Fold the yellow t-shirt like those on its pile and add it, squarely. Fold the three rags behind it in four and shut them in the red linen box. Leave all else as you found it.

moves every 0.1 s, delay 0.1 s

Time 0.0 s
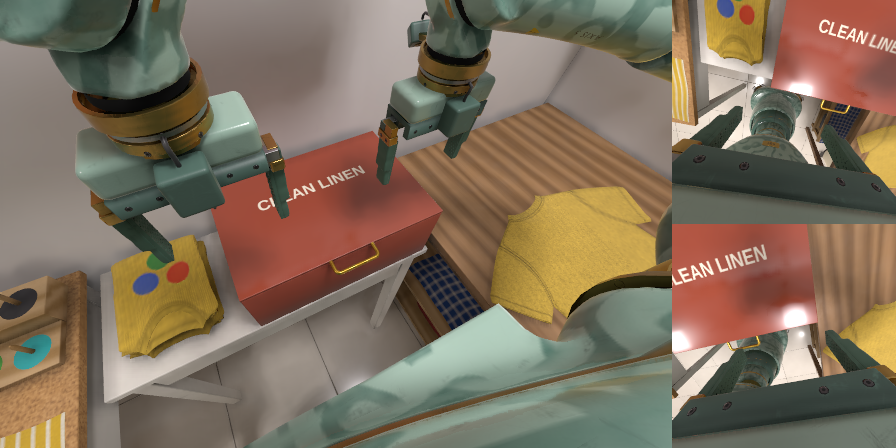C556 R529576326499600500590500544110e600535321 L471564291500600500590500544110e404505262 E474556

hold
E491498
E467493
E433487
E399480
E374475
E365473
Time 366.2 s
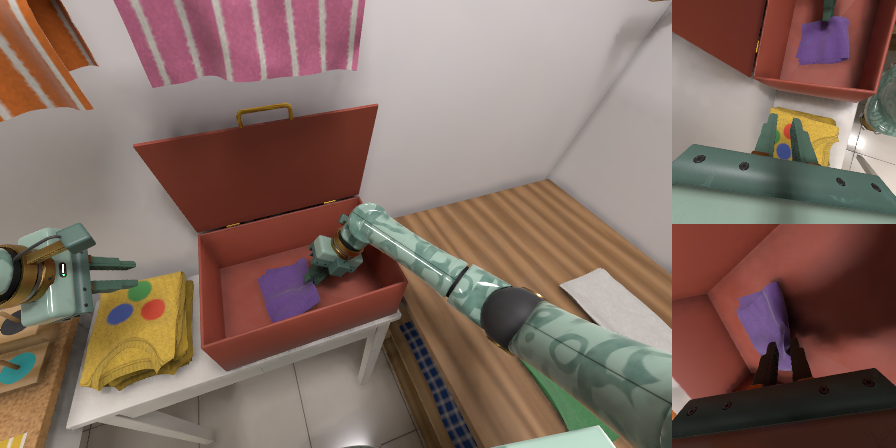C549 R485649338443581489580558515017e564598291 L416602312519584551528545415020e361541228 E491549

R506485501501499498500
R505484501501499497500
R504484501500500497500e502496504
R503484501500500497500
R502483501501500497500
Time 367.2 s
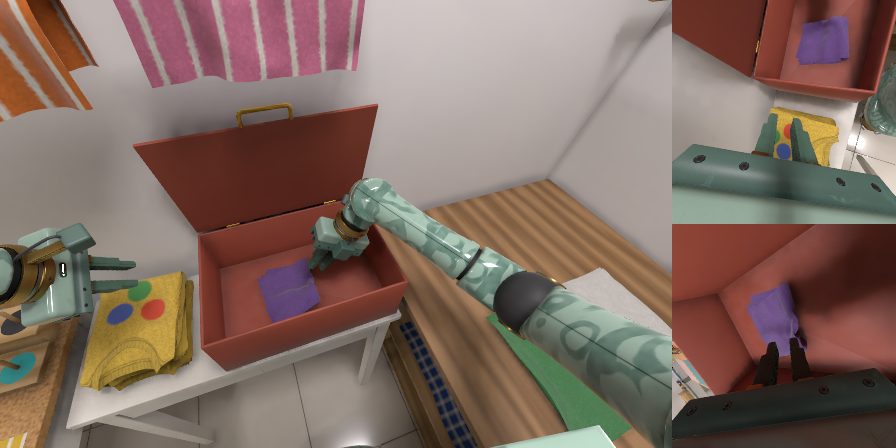C549 R488637339449585490584552516017e568594294 L416602312519584551528545415020e361541227 E491549

R498500499499506497538
R497500500499513494500
R496500500499516492500
R497501500499517492500
R497501499499516493500
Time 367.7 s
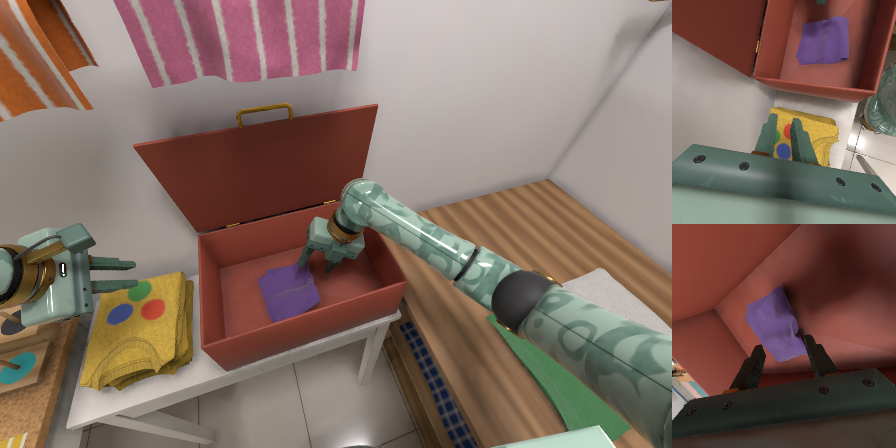C549 R486637339456590498590544497055e566594295 L416602312519584551528545415020e361541228 E491549

R497501500499516493500
R497501500499516492500
R497501499499516492500
R498501499499516492500
R499502500499516493500
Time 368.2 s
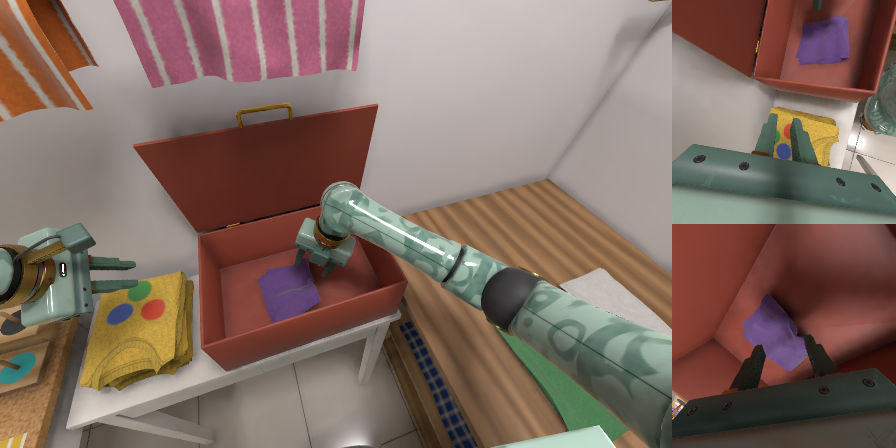C549 R485638339469595507590531469055e562593296 L416602312519584551528545415020e361541228 E491549

R498502499499516493500
R498502499499516492500
R498501499498517493500
R499502499498517494500
R498502499497516495500
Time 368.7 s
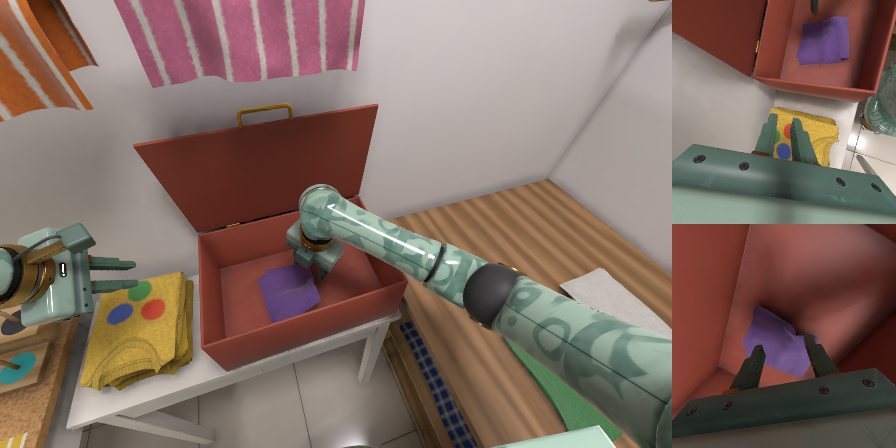C549 R484640339484598510580519443055e555592297 L416602312519584551528545415020e361541228 E491549

R498503499496516496500
R497504499496517496500
R497505500496517496500
R497505501496517496500
R497506501496517497500
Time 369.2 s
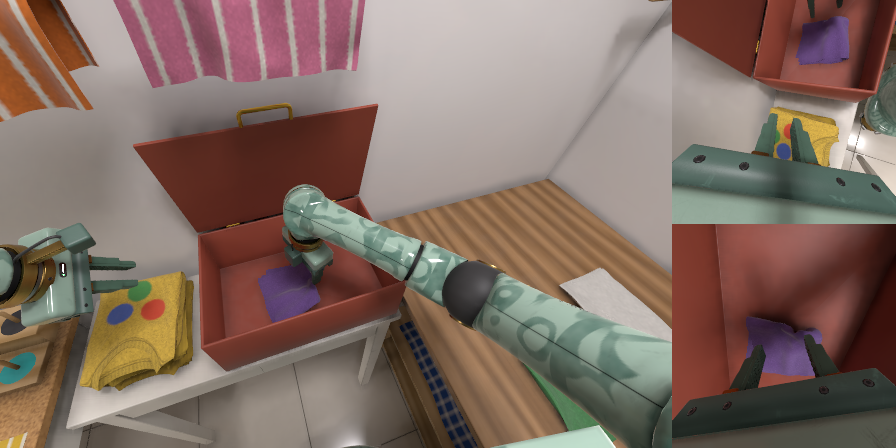C549 R482642339494600506559509420055e547591297 L416602312519584551528545415020e361541228 E491549

R498508500497517497500
R499509499497516497500
R499511499497514497500
R500514499497511497500
R500521499
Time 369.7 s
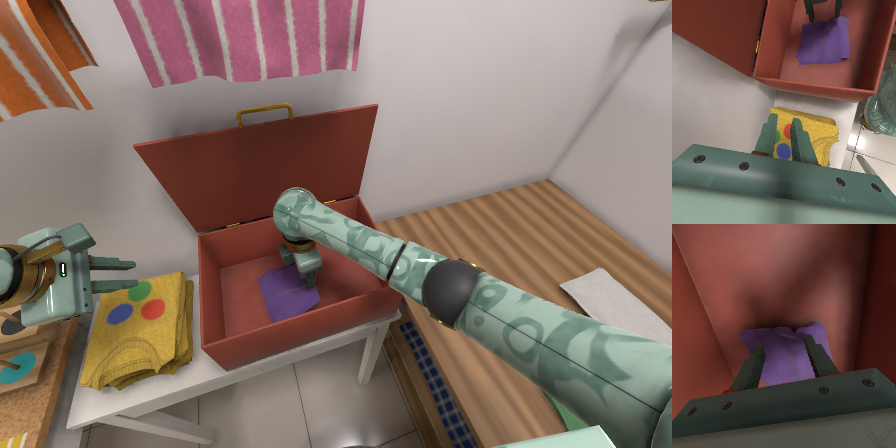C549 R481648339500600500536500407055e540589296 L416602312519584551528545415020e361541228 E491549

R501525500
R501518499
hold
R500500500
hold
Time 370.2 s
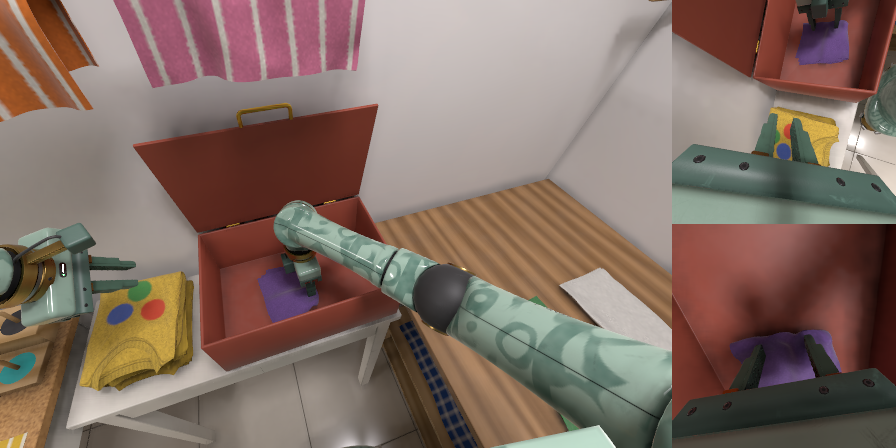C549 R481655339500600500535500406055e538590295 L416602312519584551528545415020e361541228 E491549

hold
R500503500
R500506500
hold
R500502499
hold
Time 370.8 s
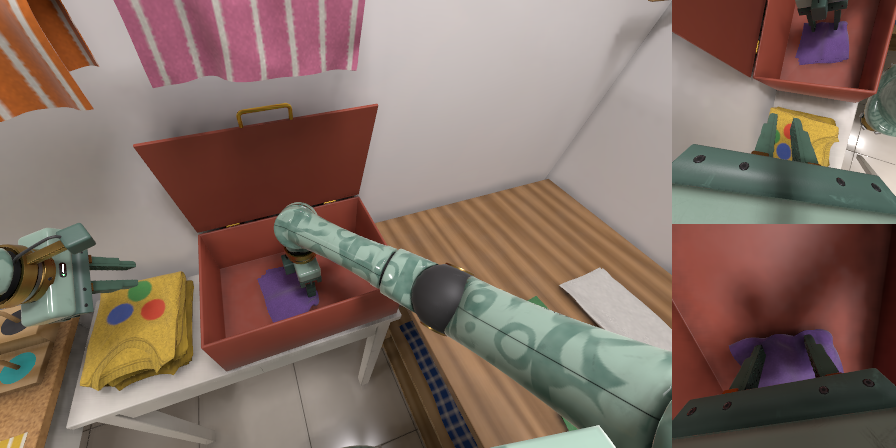C549 R481657339500600500535500406055e537590295 L416602312519584551528545415020e361541228 E491549

hold
hold
R500501500
R500502500
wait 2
R507501502
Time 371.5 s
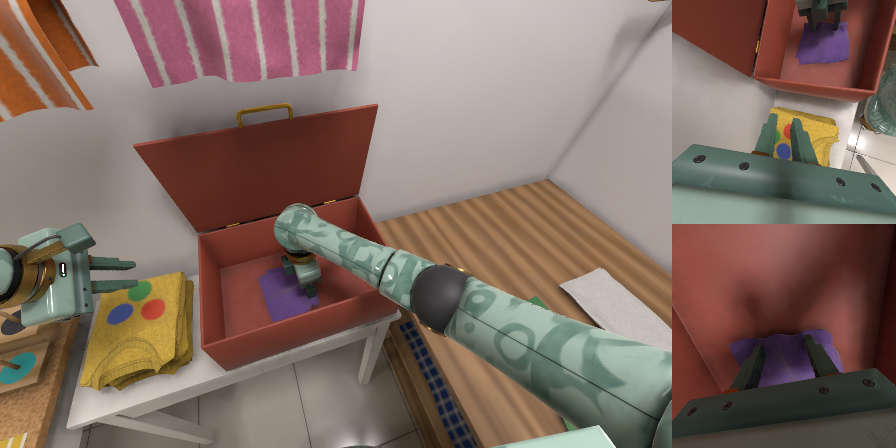C549 R481657339500600500535500406055e537590294 L416602312519584551528545415020e361541228 E491549

R513501504
R517501505
R517501505500501500500
R517501505
R517501505
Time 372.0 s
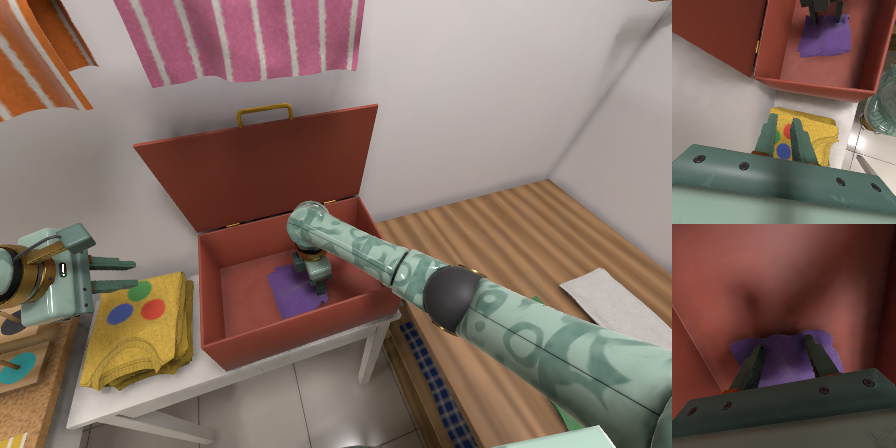C549 R488657341500600500534500406055e543592295 L416602312519584551528545415020e361541228 E491549

R518501505
R517501505
R517501505
R517501505
R518501505
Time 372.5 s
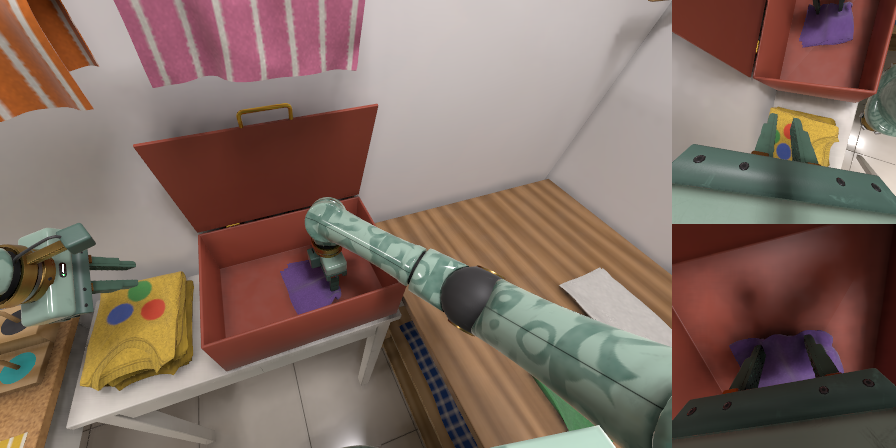C549 R497657344500600500534500406055e550593295 L416602312519584551528545415020e361541228 E491549

R517501505
R517501505
R516501505
R512501503
hold
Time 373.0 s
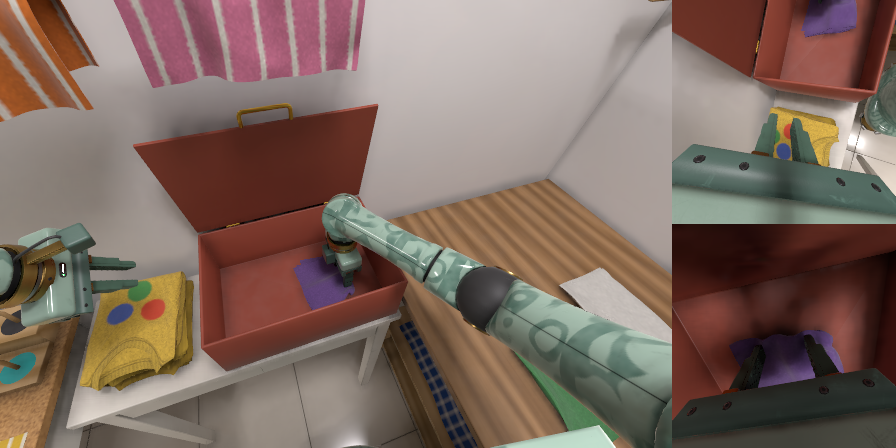C549 R504657346500600500534500406055e555593296 L416602312519584551528545415020e361541228 E491549

hold
hold
R501489499
R501477498
R501470498e511495506
R500470497e510494506
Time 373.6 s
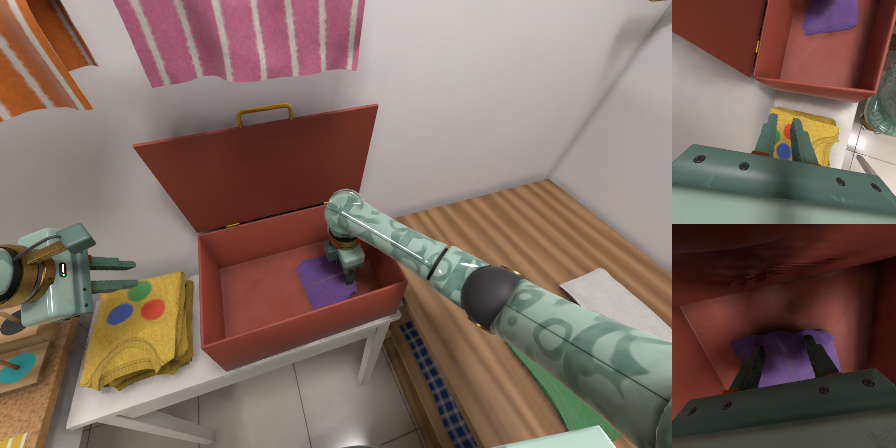C549 R505651346500600500534500406055e558592297 L416602312519584551528545415020e361541227 E491549

R500470496e508494505
R500471494e506494504
R500477494e505494504
R499482495
R496483496500499500500e492506495
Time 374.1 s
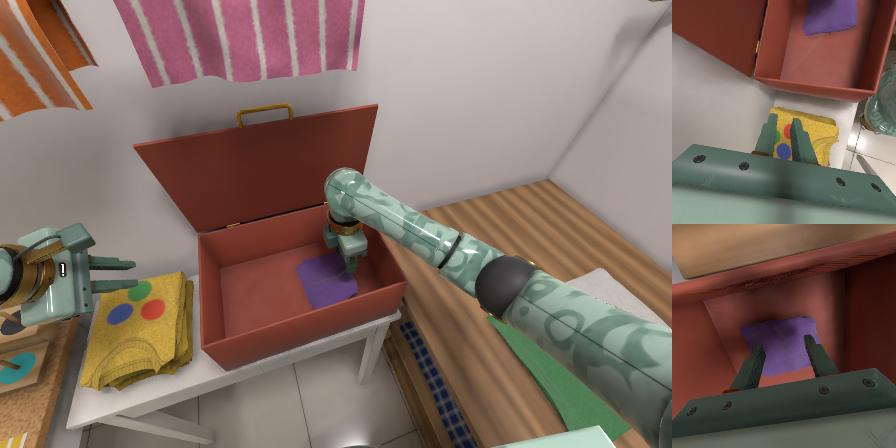C549 R505638343500600500534500406055e561590299 L416602312519584551528545415020e361541228 E491549

R497485496e473524477
R500492496499500500500e473524476
Re486512487
hold
R501500500
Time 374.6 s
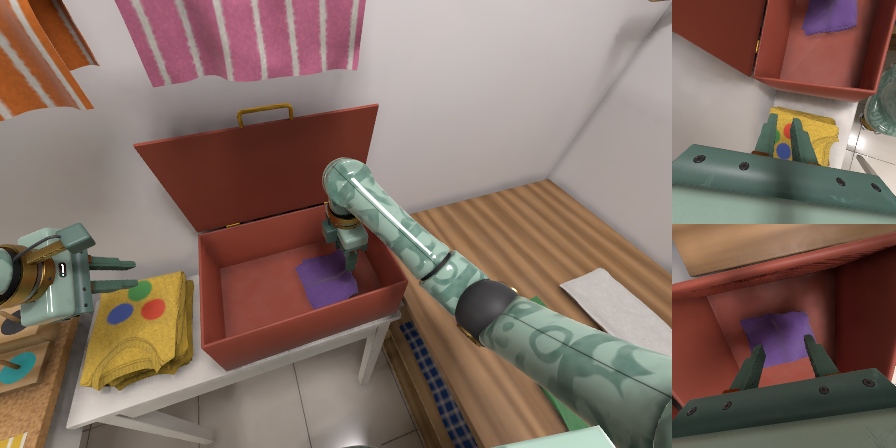C549 R504633342500600500535500406055e553597292 L416602312519584551528545415020e361541227 E491549

R499497500501500500492e494502496
R498489499501499500500e465512477
R501486496500499500494e448515467
R504490494e458509473
hold
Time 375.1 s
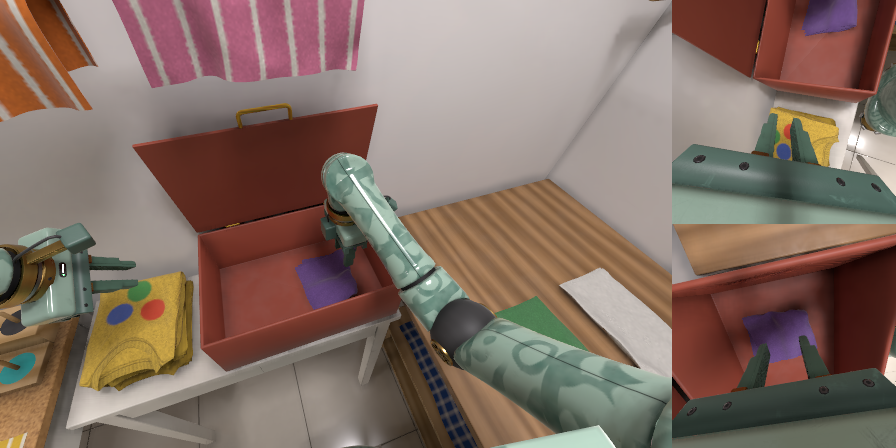C549 R505629341499600500535500406042e538601283 L416602312519584551528545415020e362541228 E491549

hold
hold
R500499499
R500499499
hold
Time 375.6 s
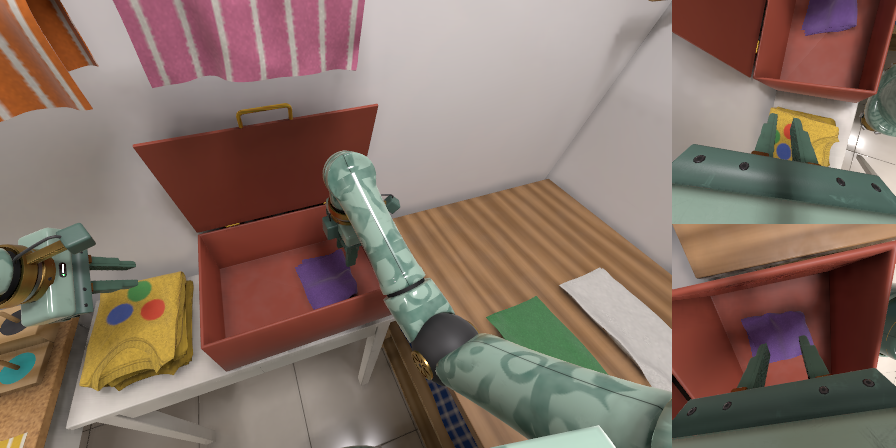C549 R505628341500600500535500406042e537601282 L416602312519584551528545415020e361541227 E491549

hold
R500500500500491500500
R500500500500477500500
R501499500500468500500
R501499500499466501500
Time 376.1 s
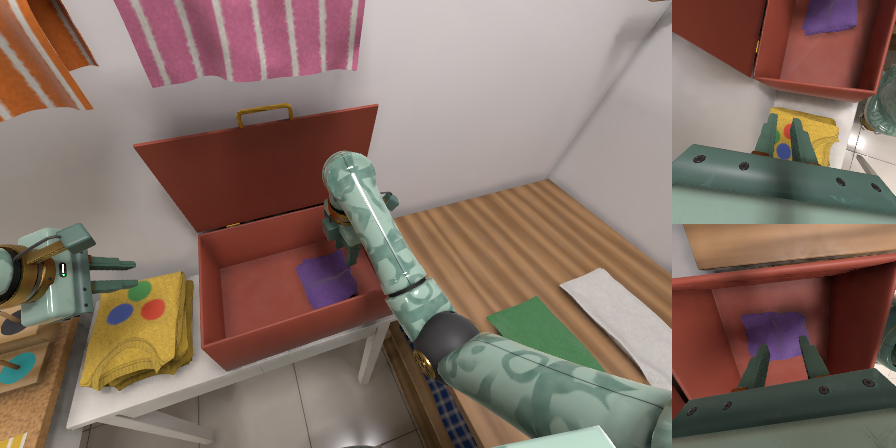C549 R505629341500600500554500416042e539601283 L416602312519584551528545415020e361541227 E491549

R500500500499476501500
R500500499500489500500
hold
hold
hold
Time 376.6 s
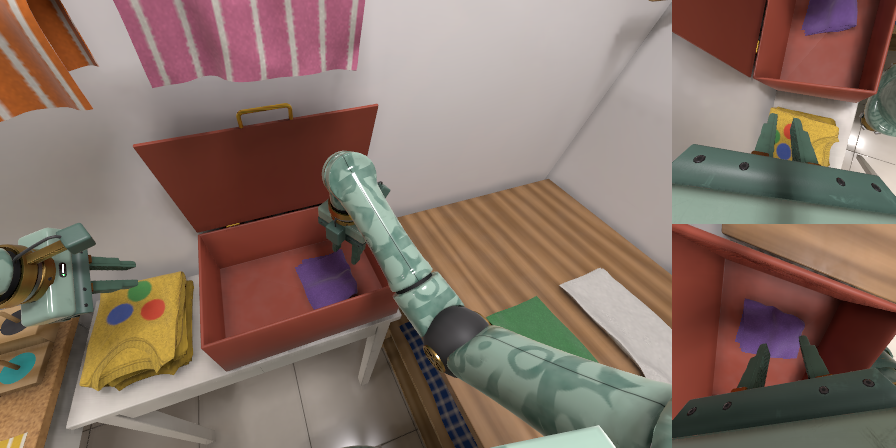C549 R505629341500600500576500435042e541601284 L416602312519584551528545415020e361541227 E491549

Re514497509
R500499501e528492518
Re535487524
Re535483524
R501500500e533480524
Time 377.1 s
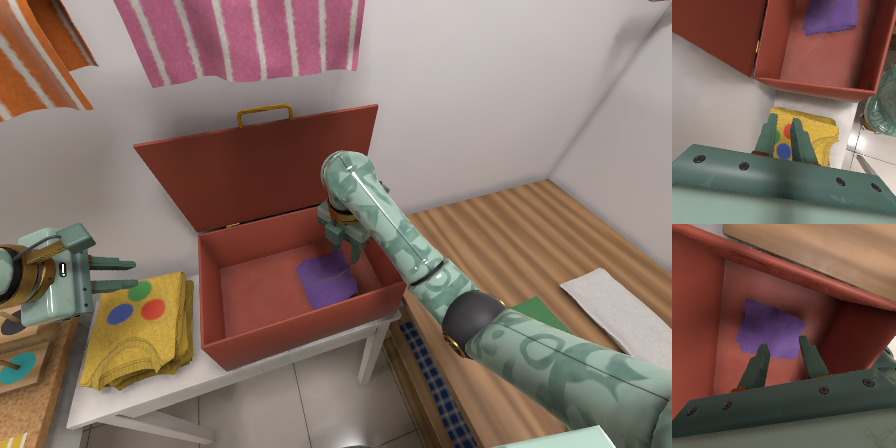C549 R505628341501600501576500435042e554596293 L416602312519584551528545415020e361541227 E491549

Re530477523
R502499500e526474522
R502499500500501501500e523471521
R501499500e520469520
R500499500e516467520
